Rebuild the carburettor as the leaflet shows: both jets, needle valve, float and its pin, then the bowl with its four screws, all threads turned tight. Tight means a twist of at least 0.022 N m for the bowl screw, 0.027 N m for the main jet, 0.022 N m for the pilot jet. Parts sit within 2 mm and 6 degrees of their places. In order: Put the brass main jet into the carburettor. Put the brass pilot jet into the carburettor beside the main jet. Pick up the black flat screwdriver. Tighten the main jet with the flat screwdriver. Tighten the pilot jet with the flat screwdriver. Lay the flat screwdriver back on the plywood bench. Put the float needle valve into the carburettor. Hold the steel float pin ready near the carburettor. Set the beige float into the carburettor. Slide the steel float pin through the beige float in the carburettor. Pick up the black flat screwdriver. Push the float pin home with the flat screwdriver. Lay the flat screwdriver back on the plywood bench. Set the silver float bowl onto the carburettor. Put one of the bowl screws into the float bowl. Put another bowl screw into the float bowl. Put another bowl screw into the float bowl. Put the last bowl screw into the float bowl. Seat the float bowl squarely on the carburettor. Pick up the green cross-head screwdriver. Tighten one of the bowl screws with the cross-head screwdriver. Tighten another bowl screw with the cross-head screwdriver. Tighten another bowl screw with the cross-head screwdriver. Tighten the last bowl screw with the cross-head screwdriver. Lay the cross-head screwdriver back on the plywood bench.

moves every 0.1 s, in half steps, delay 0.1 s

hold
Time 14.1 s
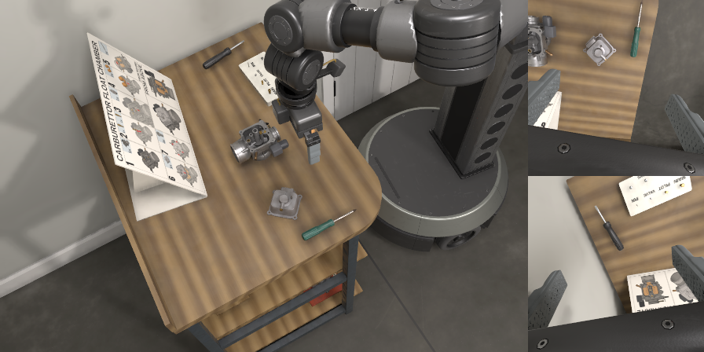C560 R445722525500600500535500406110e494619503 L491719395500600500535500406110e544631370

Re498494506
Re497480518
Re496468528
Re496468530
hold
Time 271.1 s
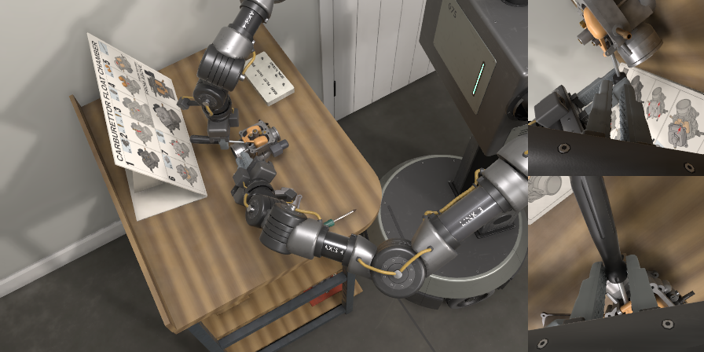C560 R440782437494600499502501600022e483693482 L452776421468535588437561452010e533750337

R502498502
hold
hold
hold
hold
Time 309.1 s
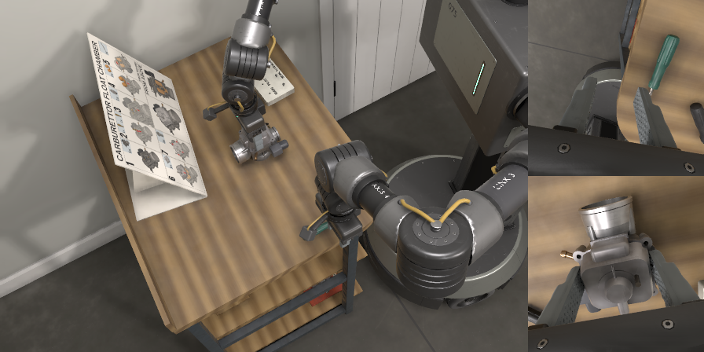C560 R458783440501600500453500588075e483685489 L507778367500600500454500589040e537686320

hold
hold
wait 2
R500476500
R500454500500500500460
R500438502500502502460
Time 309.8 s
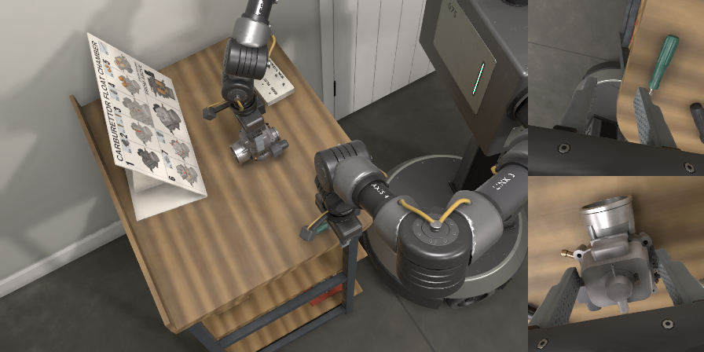C560 R457779439501600500453500588078e483682489 L507778367500600500454500589040e537686320

R503440507500506500460
R507450518500520500460
R512462533500538500471
R521470555500562500500
R527470574500582500500e499484585
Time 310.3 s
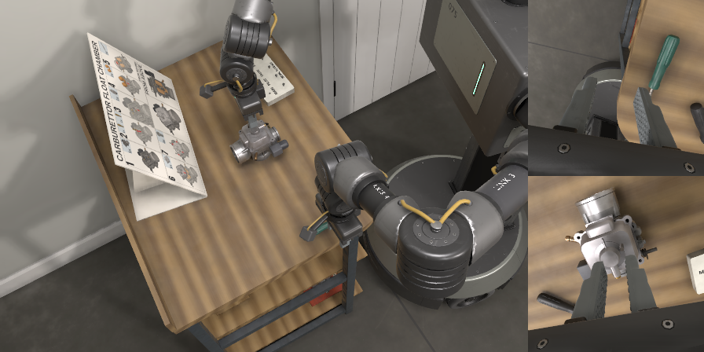C560 R460768445500600500475500597020e484676498 L507778367500600500454500589040e537686320

R531472587500598500500e501488596
R534480592500606500500e504496600
R536502594500610498500e504512602
R536526594500610498500
R536554594500610498500
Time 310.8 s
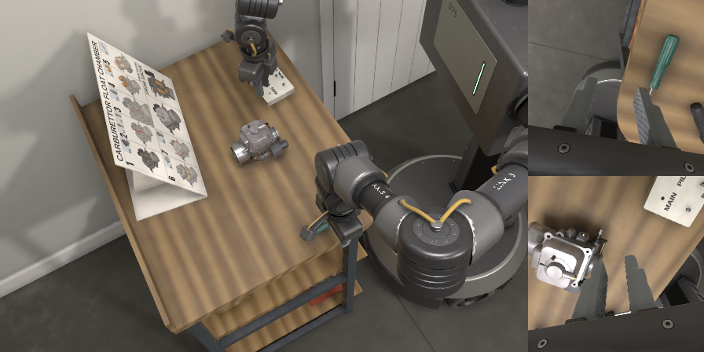C560 R468766467500600500558501581020e485676522 L507778367500600500454500589040e537686320

R536578594500608498500
R533588587500602498500e505566576
R531586579500594500500e508562567
R526568561502574500500e509548552
R520548544500554500500e509536540
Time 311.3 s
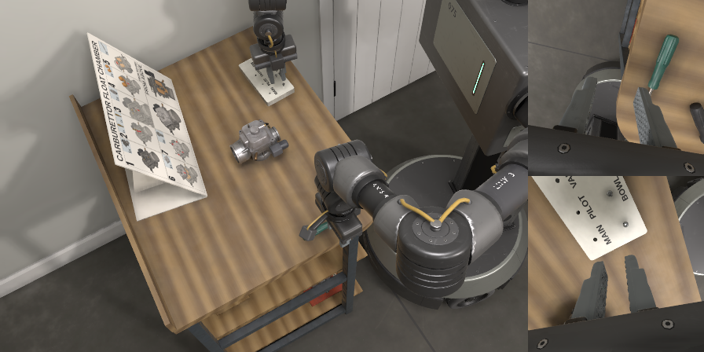C560 R476785487500600500599500513020e487691541 L507778367500600500454500589040e537686320

R510524524500528500500
hold
hold
hold
hold
hold
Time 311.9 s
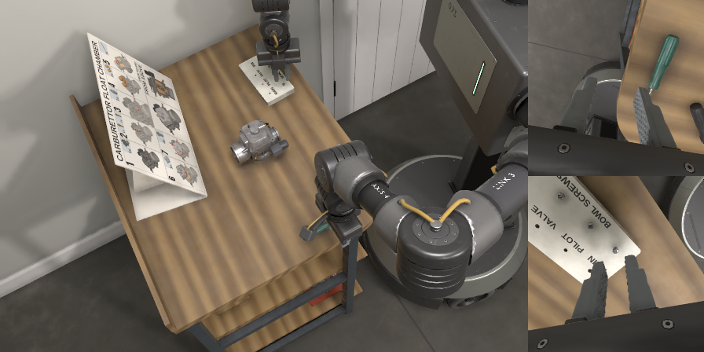C560 R477788490500600500600500501020e487694544 L507778367500600500454500589040e537686320

R500518500
R500536498
R502544498
R502536498
R502522500
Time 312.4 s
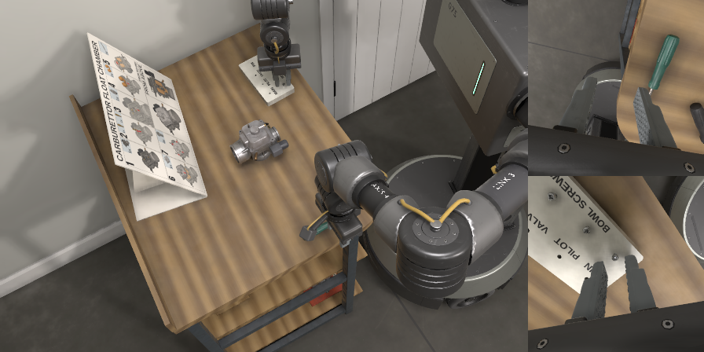C560 R477796490500600500600500501020e486698543 L507778367500600500454500589040e537686320

hold
hold
R500500500
hold
R500500500500500500480
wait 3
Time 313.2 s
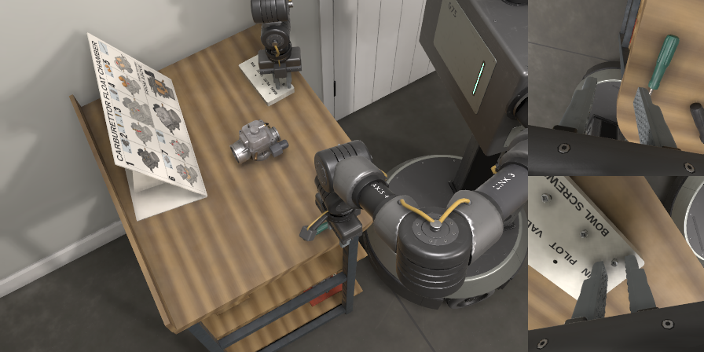C560 R477797490500600500600500501019e486699543 L507778367500600500454500589040e537686320

hold
hold
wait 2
R500492500
R500484500
hold
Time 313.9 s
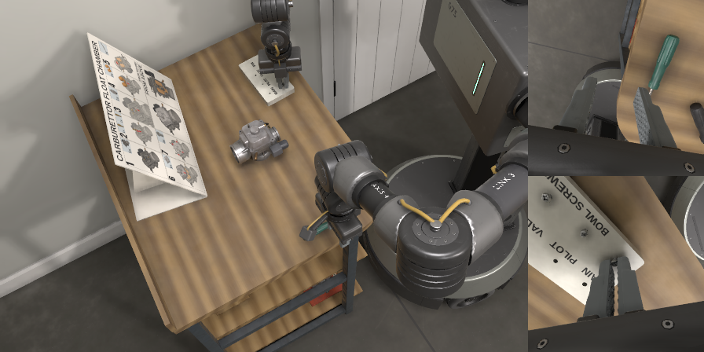C560 R477795490500600500600500501006e486698543 L507778367500600500454500589040e537686320

R500492500
hold
hold
hold
R500484500
R499466496
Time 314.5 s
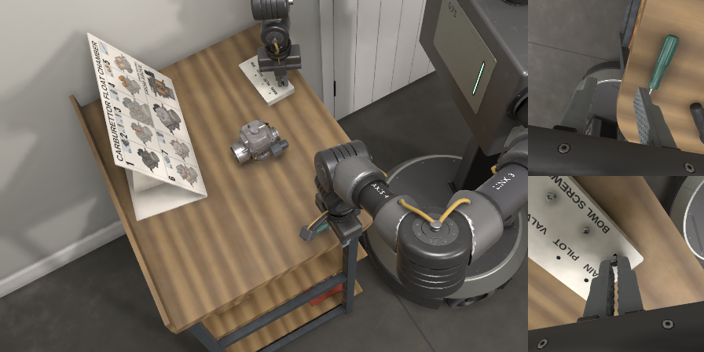C560 R477794490500600500600500501006e486698543 L507778367500600500454500589040e537686320

R495456485500502500500
R491458470500506498500
R483450446500508498500
R475438426500510500500e486452432
R470424409500512500500e490428411
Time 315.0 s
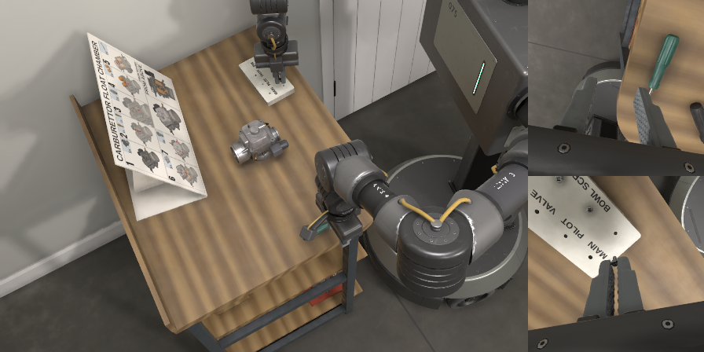C560 R475783483501600500600499497006e485689536 L507778367500600500454500589040e537686320

R467422401500514500500e494428399
R465430390500516500500e495444391
R462448381500518500500e495468383
R459478377500518500500
R458502375500518502500
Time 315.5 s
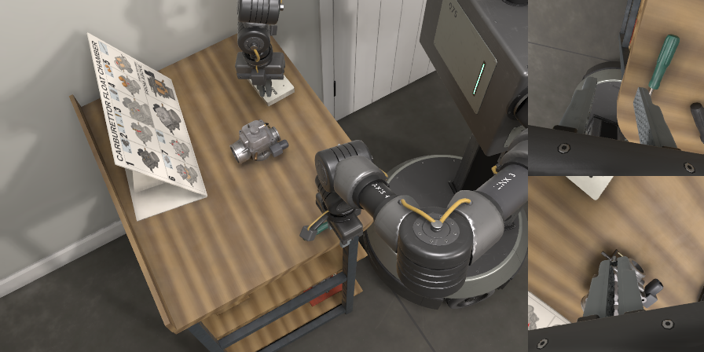C560 R466768457501600500599499484006e483678508 L507778367500600500454500589040e537686320

R460522381500518502500
R465530392500516502500
R472528416498512502500
R480522440498508502500
R489512470
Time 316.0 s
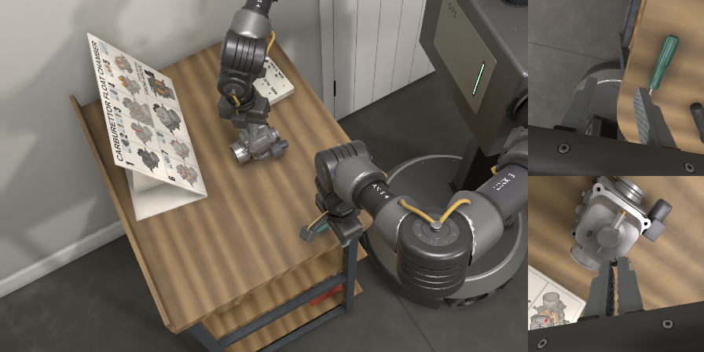C560 R457772431501600500596499471006e484685483 L507778367500600500454500589040e537686320

hold
hold
hold
hold
R500514502
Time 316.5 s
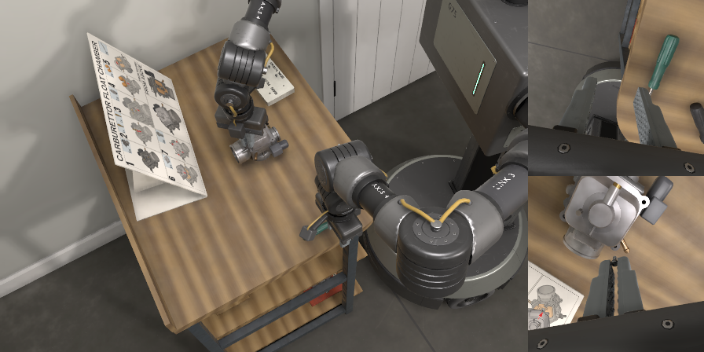C560 R457773429500600499595499470006e484686481 L507778367500600500454500589040e537686320

R500528502498500502500
R502536502
R502532500498498502500
R500520500498498502500e497506504
hold
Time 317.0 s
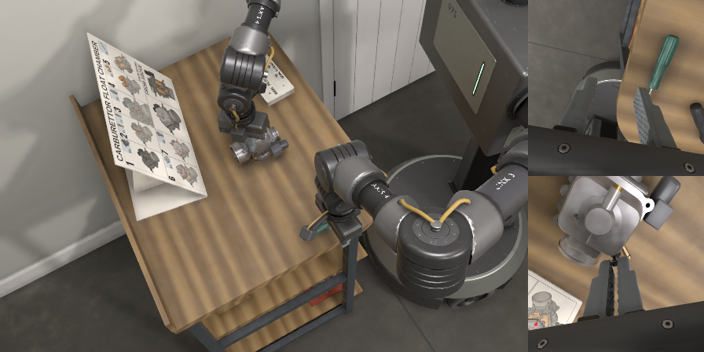C560 R457780429499600498596500471006e483690482 L507778367500600500454500589040e537686320

hold
hold
hold
R502506500
R502512500
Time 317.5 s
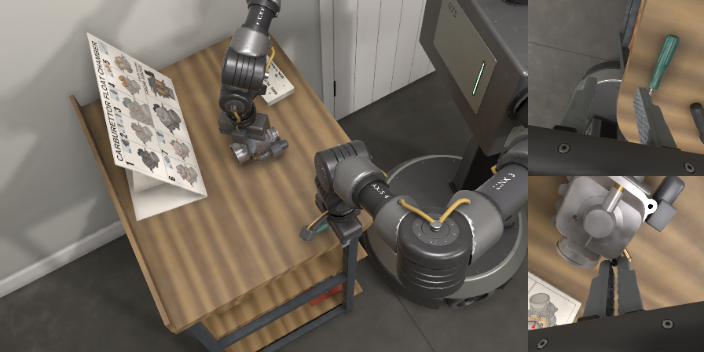C560 R457781429499600498596500471006e483690482 L507778367500600500454500589040e537686320

hold
hold
R500500500
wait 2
R500500500500502500510
hold
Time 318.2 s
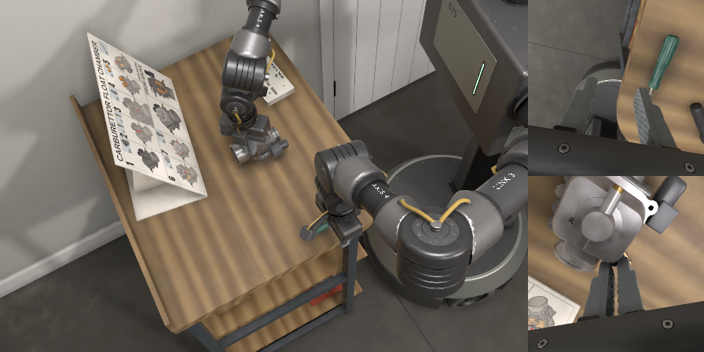C560 R457782429499600498596500471006e483691482 L507778367500600500454500589040e537686320

hold
hold
R502490500
R500472500
R500458500
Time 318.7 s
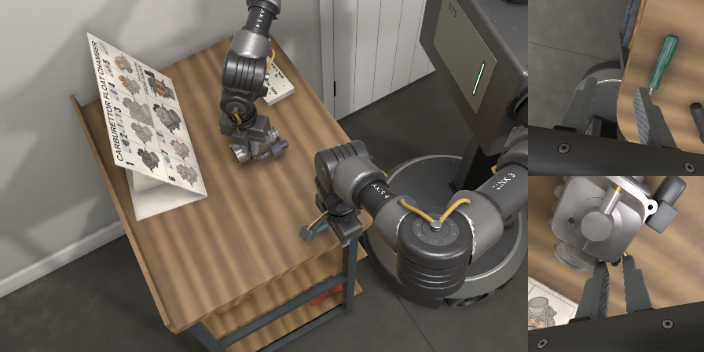C560 R457781429499600498595500470016e483690483 L507778367500600500454500589040e537686320

R500454500
R502464500
R502480502
hold
hold
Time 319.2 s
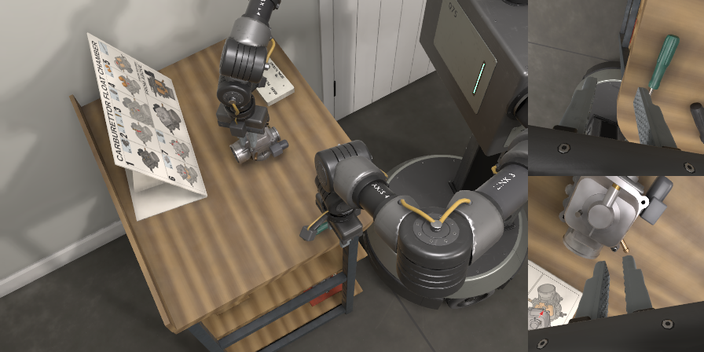C560 R457773429499600498595500470016e484685483 L507778367500600500454500589040e537686320

hold
R506494523500480500504
R511486551500460500500
R519474589500434500500e496456591
R524470614502416500500e503446610
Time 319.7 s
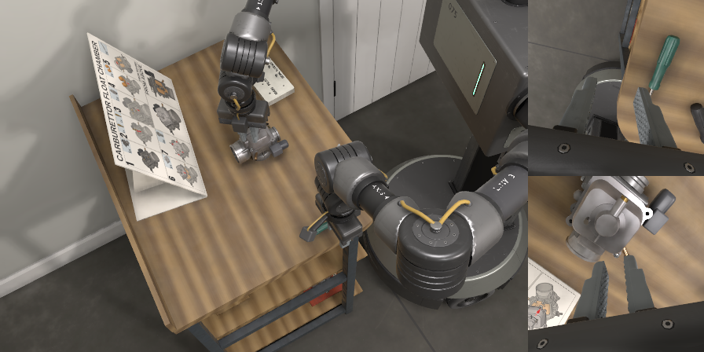C560 R458771435499600498599500487020e483681493 L507778367500600500454500589040e537686320

R529472631502402502500e510446626
R532482640502396502500e515458631
R532506640502396500500e518476627
R531530636502398498500
R530556629502402498500e512532614
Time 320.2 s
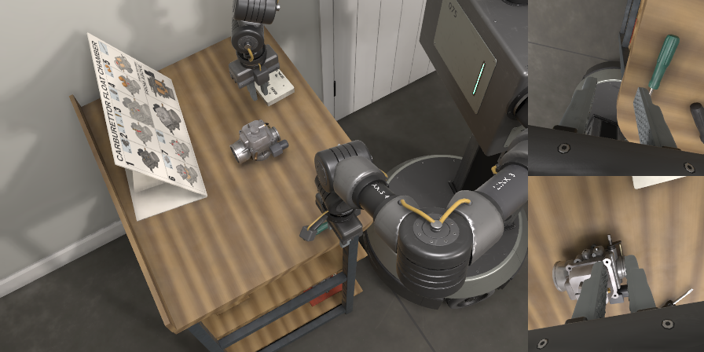C560 R465767463499600498582502557020e486673518 L507778367500600500454500589040e537686320

R527570619502408500500e509556607
R527578612502414500500e510574603
R522572602502422500500e516566592
R518558580502438500500e517558574
R514542557502456500500e515546553
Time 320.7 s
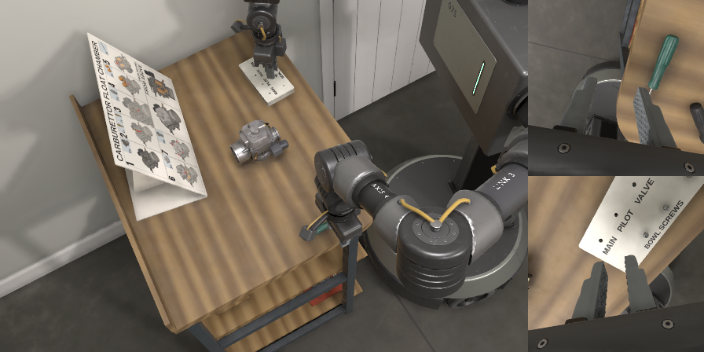C560 R472783492500600499520501598020e489685544 L507778367500600500454500589040e537686320

R507520528500478500500
R504508513
R500500502500498500500
hold
hold
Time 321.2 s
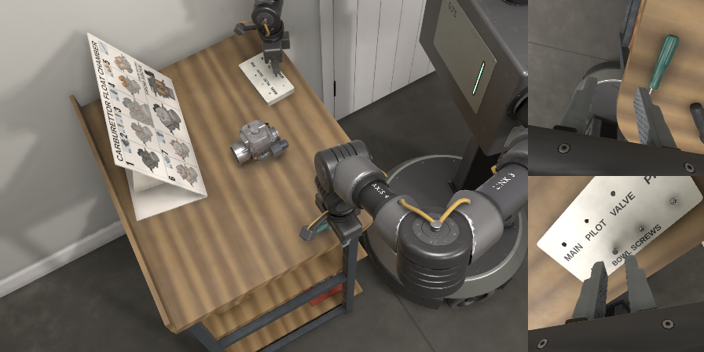C560 R473789500500600499499501600020e491691551 L507778367500600500454500589040e537686320

hold
R500516498
R502534498502502500500
R502542500
R500534500
R500520500
